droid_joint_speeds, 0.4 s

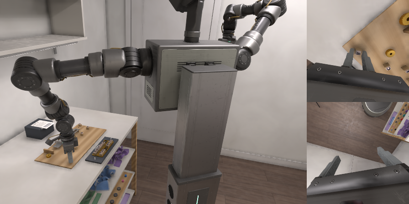R joints -18 135 23 113 -70 38 136, 419 -447 491, 0 0 -100, 0 100 0, 110. L joints 48 88 -111 111 -28 -20 18, 190 546 31, 0 0 -100, 99 12 0, 24. Torso joints 867. Base. Camera -763 423 742, 87 -29 -39, -29 -95 4

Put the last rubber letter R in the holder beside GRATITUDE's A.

[0.00, 0.00, 0.00, 0.00, 0.00, 0.00, 0.00, 0.00, 0.00, 0.00, 0.01, 0.00, -0.02, 0.00, 0.01, 0.88, 0.000, 0.000, 0.000, 0.000]
